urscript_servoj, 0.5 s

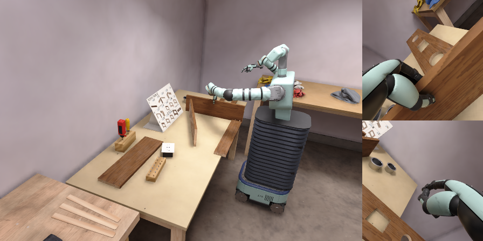R joints -8 68 51 140 102 -99 60, 374 -396 1052, 26 0 -97, 97 1 26, 0, tips 27 65 79, 24 92 102, 5 34 54. L joints 85 32 -76 64 134 -62 -36, 566 -18 859, -3 -6 -100, -1 100 -6, 14, tips 13 -25 105, 17 -51 105, 4 -51 105. Torso joints 207. Base. Camera 37 2036 1787, 34 -81 -47, -92 -40 4
servoj([-0.1396, 1.1809, 0.8831, 2.4451, 1.7755, -1.7211, 1.0497]) # right
rq_move(255) # right
set_thumb([0.027, 0.065, 0.079]) # right
set_index([0.024, 0.092, 0.102]) # right
set_middle([0.005, 0.034, 0.054]) # right
servoj([1.4907, 0.5545, -1.3195, 1.1222, 2.3308, -1.0841, -0.6311]) # left
rq_move(212) # left
set_thumb([0.013, -0.025, 0.105]) # left
set_index([0.017, -0.051, 0.105]) # left
set_middle([0.004, -0.051, 0.105]) # left
set_torso([0.207])
set_base([0.000, 0.000, 0.0000])

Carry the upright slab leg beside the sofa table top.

servoj([-0.1386, 1.1822, 0.8811, 2.4441, 1.7746, -1.7205, 1.0500]) # right
set_index([0.024, 0.093, 0.102]) # right
servoj([1.4864, 0.5520, -1.3159, 1.1141, 2.3355, -1.0838, -0.6305]) # left
rq_move(190) # left
set_thumb([0.013, -0.021, 0.105]) # left
set_index([0.017, -0.055, 0.105]) # left
set_middle([0.004, -0.055, 0.106]) # left
